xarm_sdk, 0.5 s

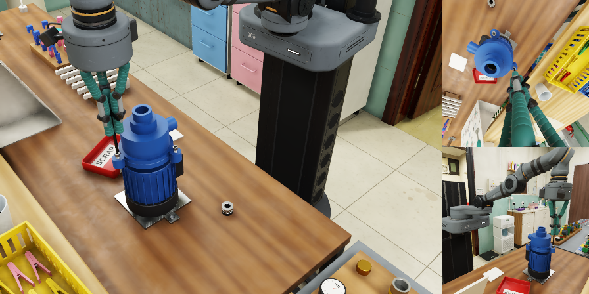R 678 69 231, 1 0 -100, 40 92 0, 4. Base. Camera 1048 639 732, -58 -50 -64, -66 75 1
arm.set_servo_cartesian([677.5, 69.1, 230.8, 179.7, 0.3, 156.4])
arm.set_gripper_position(24)
base.move(0.0, 0.0, 0.0)

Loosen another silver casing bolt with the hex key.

arm.set_servo_cartesian([678.5, 69.8, 224.1, 180.2, 0.7, 188.8])
arm.set_gripper_position(0)
base.move(0.0, -0.1, 0.0)
